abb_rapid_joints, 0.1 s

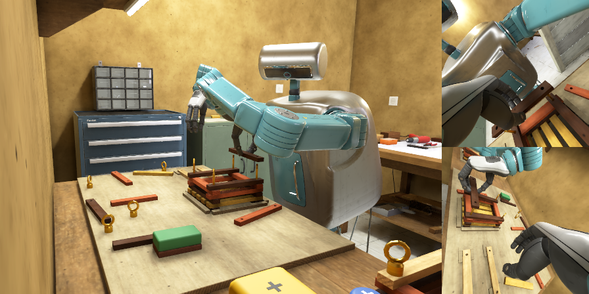R joints 130 61 -79 128 103 -73 27, 447 -159 198, 0 0 -100, 69 73 0, 35, tips 15 22 124, 21 72 125, 4 72 125. L joints 109 25 -69 104 137 -108 -79, 376 95 155, 0 0 -100, 99 11 0, 18, tips 15 -31 123, 21 -63 125, 4 -64 125. Torso joints 134. Base. Camera 788 960 338, -35 -92 -18, -93 36 1
T_ROB_R: MoveAbsJ [130.3,60.6,-78.5,128.2,102.6,-73.1,26.6], vmax, fine, tool0;
T_ROB_R: g_MoveTo 35.2;
T_ROB_R: Set_thumb [14.7,22.1,124.0];
T_ROB_R: Set_index [21.4,72.1,125.1];
T_ROB_R: Set_middle [3.9,72.5,125.0];
T_ROB_L: MoveAbsJ [109.5,24.8,-68.8,104.1,136.5,-108.1,-79.4], vmax, fine, tool0;
T_ROB_L: g_MoveTo 17.5;
T_ROB_L: Set_thumb [15.2,-31.1,123.4];
T_ROB_L: Set_index [21.5,-63.3,124.9];
T_ROB_L: Set_middle [4.2,-64.1,124.7];
Set_torso [133.6];
Set_base [0.0,0.0,0.0];

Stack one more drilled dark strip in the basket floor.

T_ROB_R: Set_thumb [14.8,21.8,124.0];
T_ROB_R: Set_index [21.4,72.1,125.0];
T_ROB_R: Set_middle [4.0,71.7,124.9];
T_ROB_L: MoveAbsJ [109.3,24.7,-68.9,103.9,136.5,-108.0,-79.2], vmax, fine, tool0;
T_ROB_L: g_MoveTo 2.7;
T_ROB_L: Set_thumb [16.1,-42.2,120.1];
T_ROB_L: Set_index [21.0,-55.7,122.8];
T_ROB_L: Set_middle [4.3,-61.1,123.5];
Set_base [0.0,0.2,0.0];
